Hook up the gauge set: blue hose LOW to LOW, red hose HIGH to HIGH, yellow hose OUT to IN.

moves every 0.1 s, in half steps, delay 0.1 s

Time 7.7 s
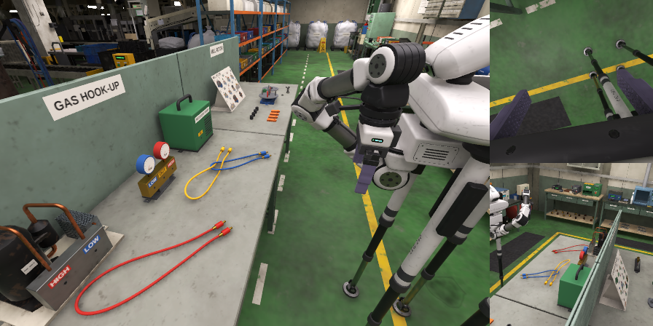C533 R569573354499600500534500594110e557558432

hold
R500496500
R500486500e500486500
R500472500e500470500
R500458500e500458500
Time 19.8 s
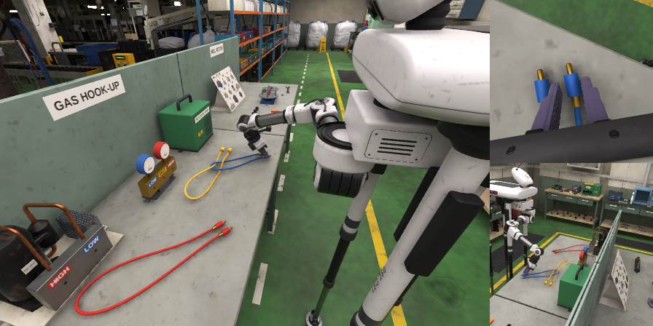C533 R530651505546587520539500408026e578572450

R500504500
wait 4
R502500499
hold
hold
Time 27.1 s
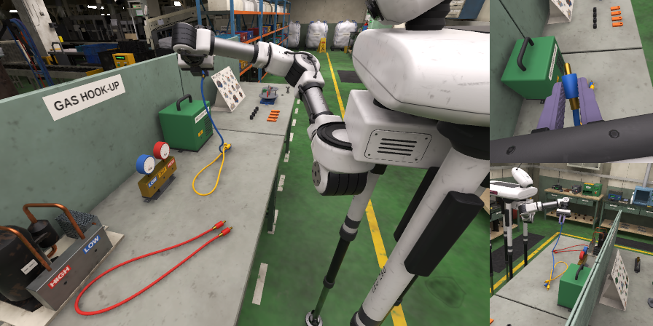C533 R465541472501555584600500499018e550533440

R469508394496466499500e497498499
R471510392496468499500e496490495
R471510392496468499500
R471510394496468499500
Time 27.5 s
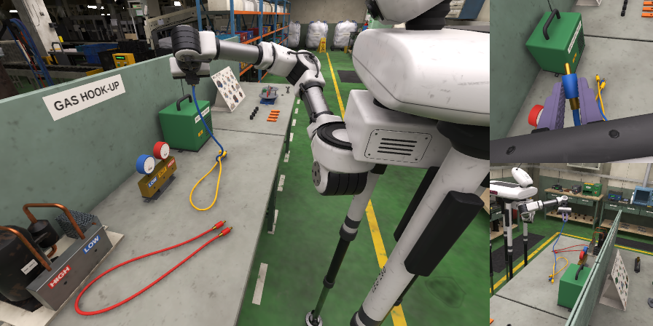C533 R458543449481556581597500523018e550532439

R471512394496468499500
R471512394496468499500
R471512394495468497500e463506495
R473512393495468497500e458506494
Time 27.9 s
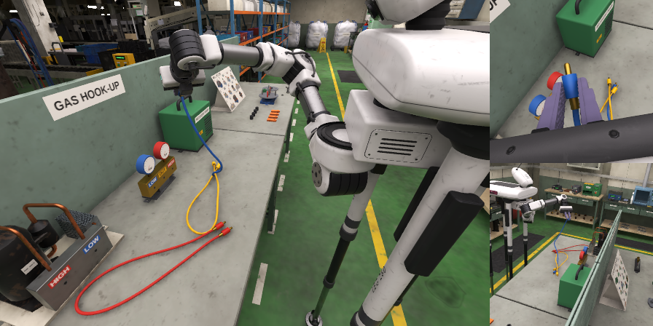C533 R452545427463558573589500545018e545531438

R474514395495470497500e457502490
R475514399495472497500e456500486
R478514415495476497500e453510489
R484510434497482499500e456516495
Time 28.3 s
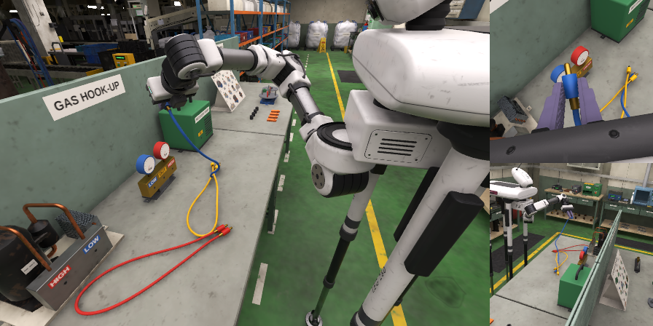C533 R447548405450561561577500563018e536532436

R491506465498490501500
hold
hold
R500500500499500498500
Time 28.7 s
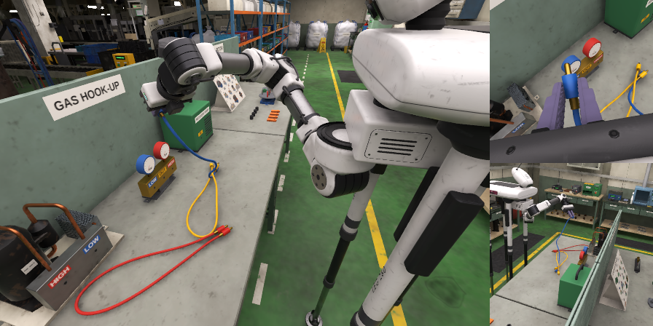C533 R445549398446561558573501568018e530534435

hold
hold
R502498499
hold
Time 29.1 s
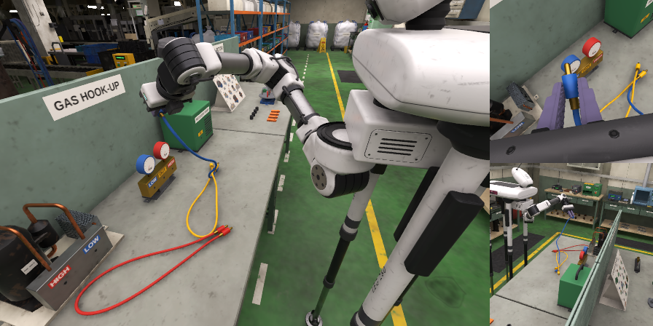C533 R445550398446562558573500568018e530534435

hold
hold
hold
hold
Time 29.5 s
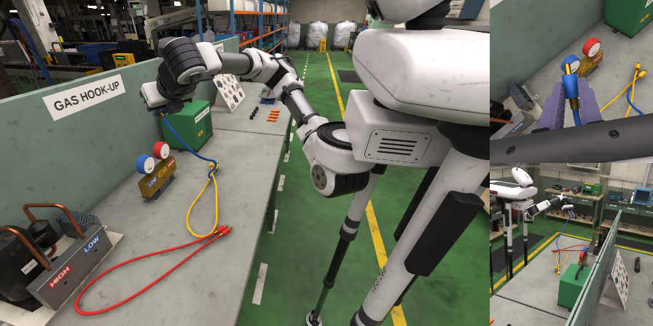C533 R445549398446562558573500568018e530534435

hold
hold
hold
hold
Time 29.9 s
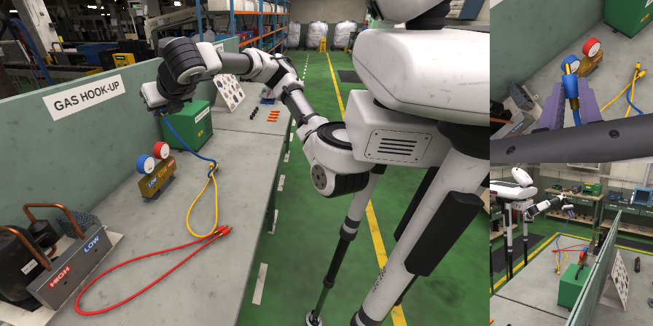C533 R445549398446562558573500568018e530534435

hold
hold
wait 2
R502516479497492497500
R505536455494482495500
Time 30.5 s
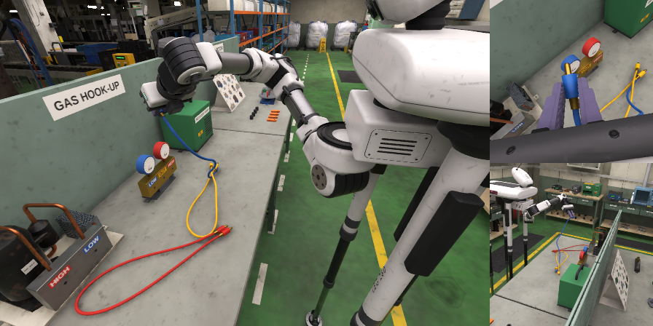C533 R445549398446562558573500568018e530534435

R505556434491474492500
R506566423491470490500
R506574419492468488500e465538502
R504576419492468488500e460542500
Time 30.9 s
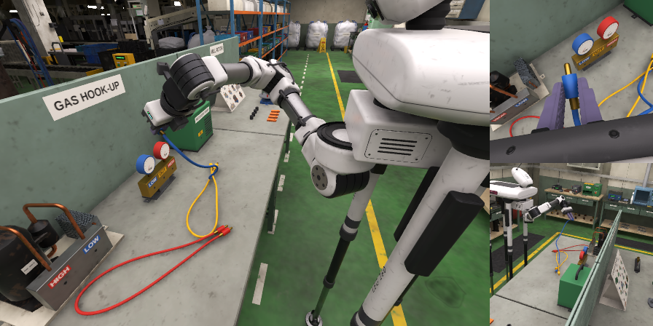C533 R446560386441567545560500580018e527539436

R501580420492470488500
R499582423492472488500
R498584427492476488500
R496586432494480487500
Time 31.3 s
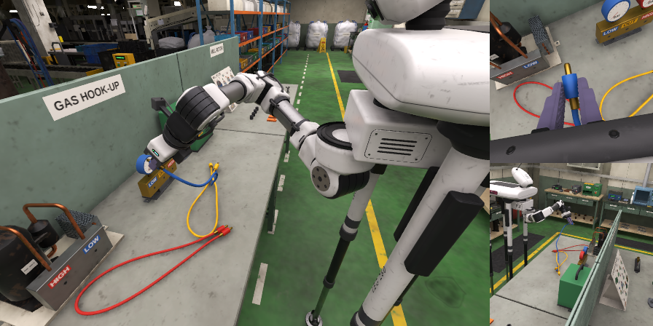C533 R447577369439574528541500591018e518547435

R491588438496482487500e450540480
R486590441496486487500e447544477
R480592450495490489500e451546475
R474592458495494489500
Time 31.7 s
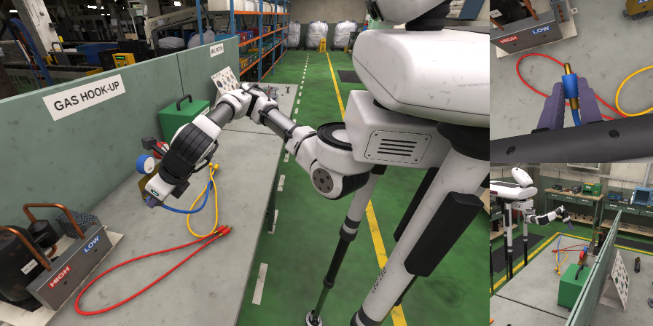C533 R445596355443580517529500596018e507555431

R464592465497496490500
R454588472498496492500
R442582480498498492500
R431576488498500494500
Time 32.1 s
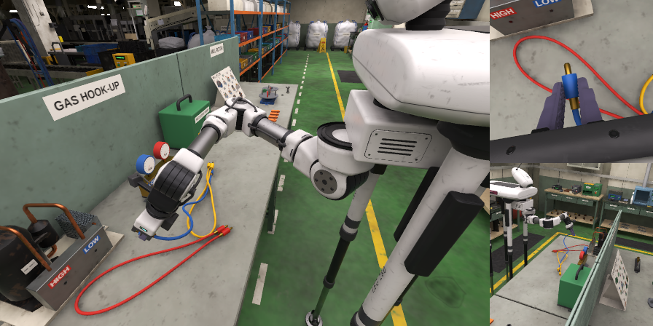C533 R437616348448584513525500597018e498564425

R424570496499500496500e471548475
R419562502499500498500
R416554507
R418548511499502498500
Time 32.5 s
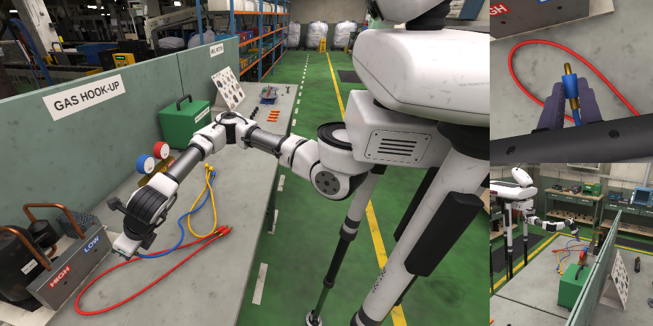C533 R421631346451586512525500597018e491573419

R431536513
R449522512
R471508507
hold
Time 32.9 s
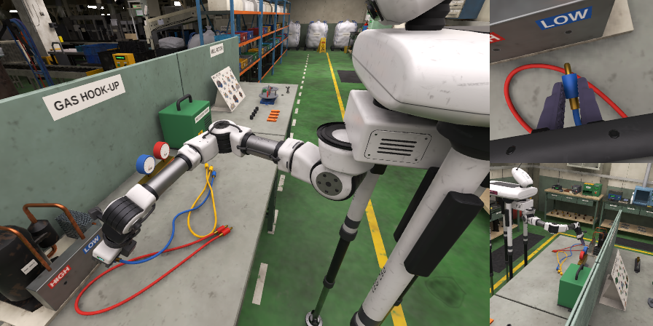C533 R406640348452587513525500597018e487577414

hold
hold
R501500502500502500500
R499500503
R497498509
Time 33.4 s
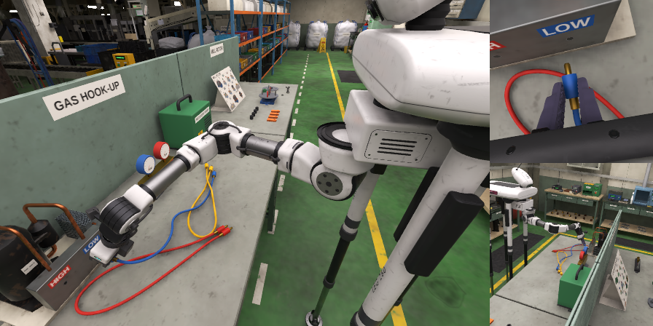C533 R405640348452587513526500597018e486578414

R492498515
R486498517500498500500
R483500514
R482500510
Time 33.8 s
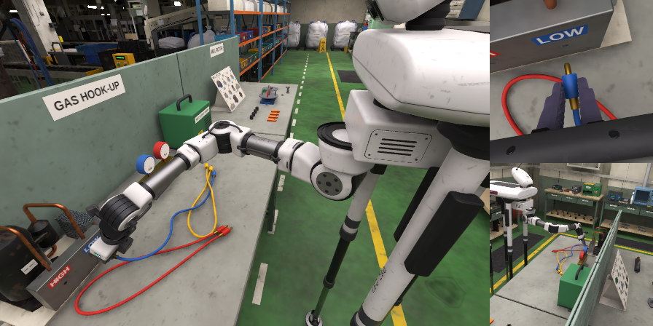C533 R404640351452587512525500597018e487577414

R481500506
R482500503
R485500505
R487500504
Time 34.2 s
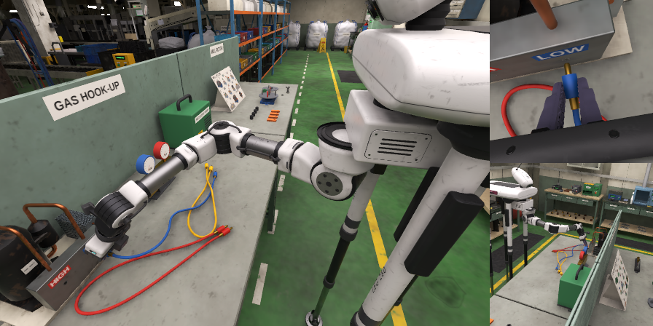C533 R400640353452587512525500597018e486578413

R487498504
hold
R494500502
hold
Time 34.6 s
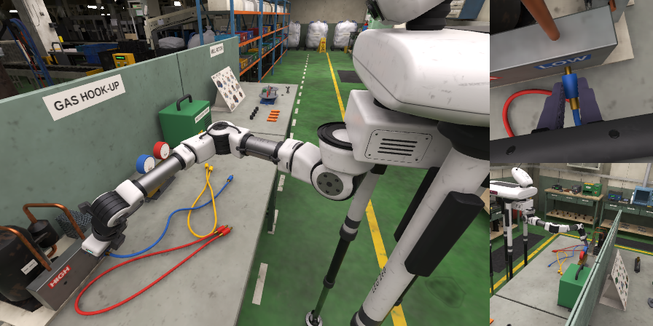C533 R398640353453587512525500597018e486578413

hold
R490500503
R485500505
R483500505
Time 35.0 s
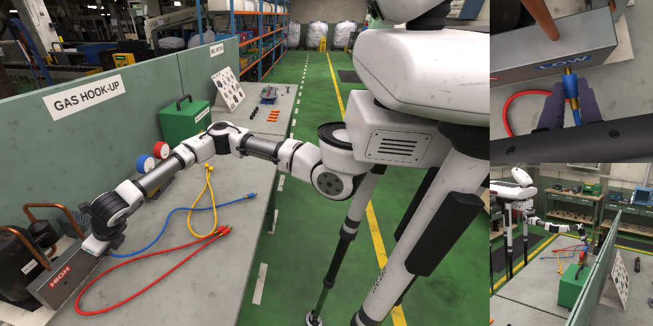C533 R397640353453587512525500597018e486578412

R485500505
R481500506
R479500506
R479500506
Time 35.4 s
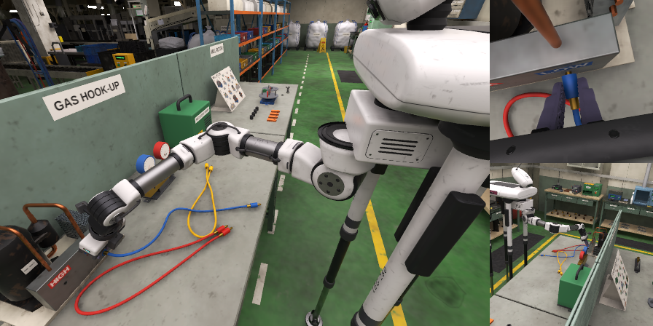C533 R396640353454588512525500597018e485578411

R483500505
R483500505
hold
hold
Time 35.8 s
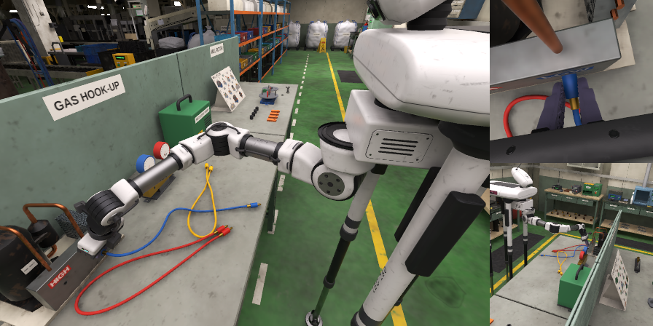C533 R395640354454588512525500597018e485578411

R494500502
R504500501e504504507
R506500500e504504507
hold
hold
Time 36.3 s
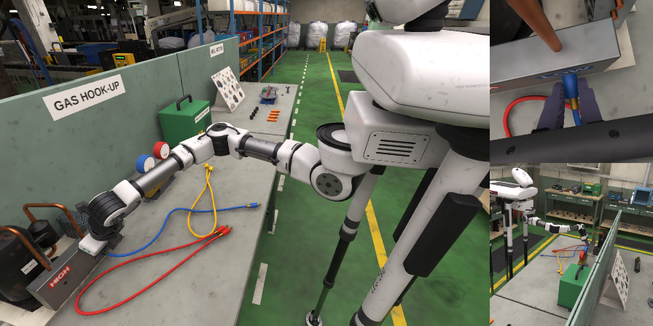C533 R395640354452587512525500597018e485578412

hold
R500498500500500500500
hold
hold
hold
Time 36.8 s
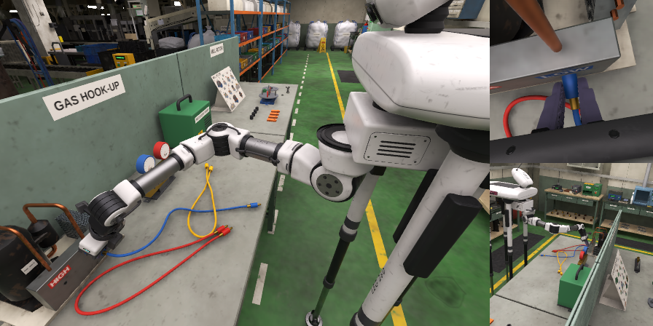C533 R395640354452587512524500597018e485578412

R502500499500500500512
hold
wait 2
R503498501
R526480504499506498500
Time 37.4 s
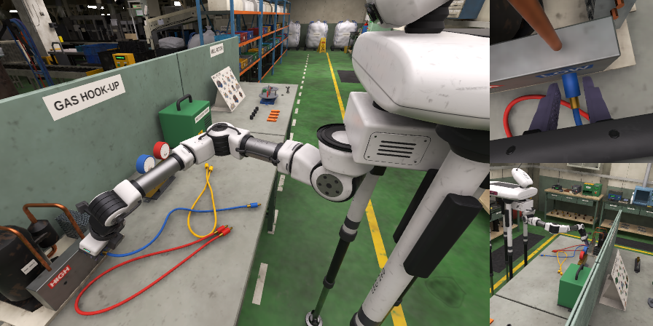C533 R395640354452587512524500597030e485578412

R557454508499514498500
R578442522502522499500
R588448540502532499500
R587460557500542500500
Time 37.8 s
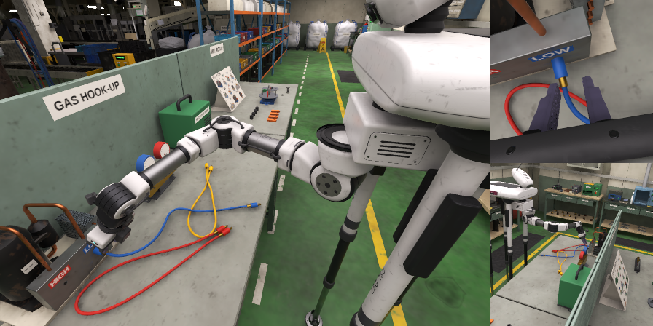C533 R406632356453587516533500594030e489573417

R584470568500548500500e540480542
R584480577500552500500e542490541
R582484583502554499500e544490541
R580490588501556497500e546492540
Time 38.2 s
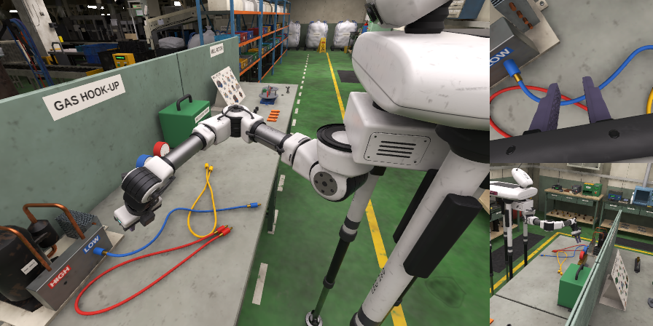C533 R424625369460587530562501578030e498568426

R576494592499556498500e549482537
R574498592499558498500e555462535
R574500590501558497500e554438525
R572502584502554499500e556448525
